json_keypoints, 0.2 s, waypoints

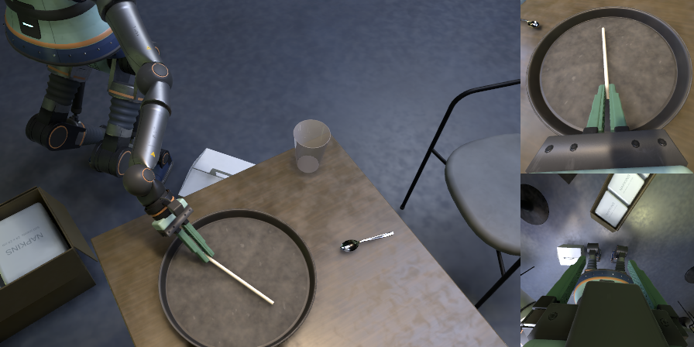R 347 19 329, 0 0 -100, 0 -100 0, 80. L 494 750 26, 12 71 -70, 98 -18 -1, 7. Camera 918 1085 1082, -53 -25 -81, -43 90 0
{"right": {"points": [346.8, 19.1, 448.7, 346.9, 69.2, 328.7, 346.8, -30.8, 328.7]}, "left": {"points": [479.3, 664.5, 109.8, 506.6, 747.2, 26.2, 480.5, 751.9, 26.5]}}

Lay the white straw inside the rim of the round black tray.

{"right": {"points": [346.7, 19.0, 448.7, 346.8, 69.1, 328.8, 346.8, -30.9, 328.7]}, "left": {"points": [475.9, 656.6, 132.8, 522.9, 735.7, 48.9, 457.4, 747.5, 49.7]}}
